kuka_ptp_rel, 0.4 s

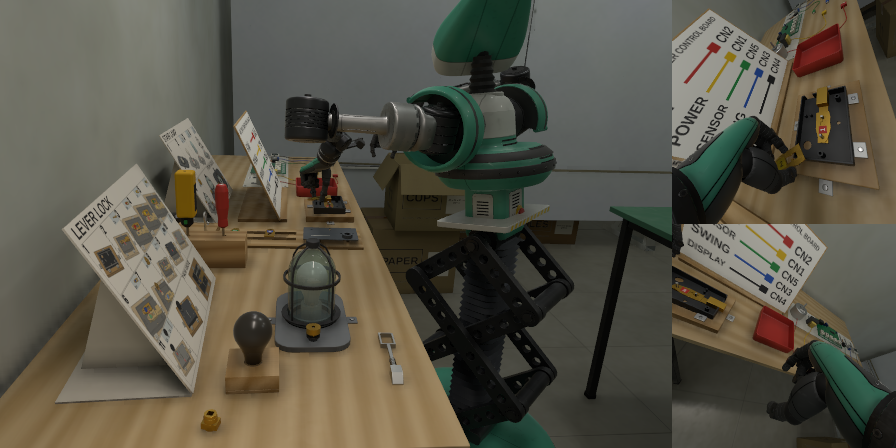R joints -34 116 35 108 102 -38 4, 539 -268 158, 1 0 -100, 87 49 1, 34, tips 15 13 125, 15 80 126, 6 44 74, -10 40 66, -21 39 59. L joints 107 56 -110 123 51 -59 71, 490 131 80, 0 0 -100, -98 18 0, 11, tips 15 -28 124, 15 -66 126, 6 -43 68, -10 -41 60, -21 -40 55. Torso joints 222. Base. Camera -545 1264 488, 61 -73 -31, -76 -65 4

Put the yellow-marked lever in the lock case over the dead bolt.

R: PTP_REL {A1 -0.44, A2 0.19, A3 -0.06, A4 -0.19, A5 0.04, A6 0.34, A7 -0.07}
R: GRIP(34.3)
L: PTP_REL {A1 -1.61, A2 -11.16, A3 1.86, A4 -4.32, A5 -0.85, A6 -13.58, A7 19.71}
L: GRIP(0.0)
L: SET_thumb({thumb_x -1.6, thumb_y 0.8, thumb_z 0.1})
SET_torso({t1 1.7})
